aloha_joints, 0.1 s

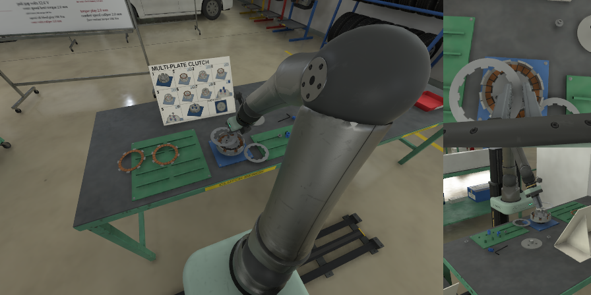R joints 51 10 34 126 21 22 -46, 500 -109 117, 47 8 -88, 16 -99 -1, 16. Torso joints 470. Base. Camera 6 124 626, 62 -22 -75, -34 -94 0
[0.892, 0.173, 0.591, 2.200, 0.372, 0.377, -0.802, 0.14, 0.470, 0.000, 0.000, 0.000]

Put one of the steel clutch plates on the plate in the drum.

[0.863, 0.170, 0.523, 2.189, 0.322, 0.362, -0.685, 0.00, 0.470, 0.000, 0.000, 0.000]
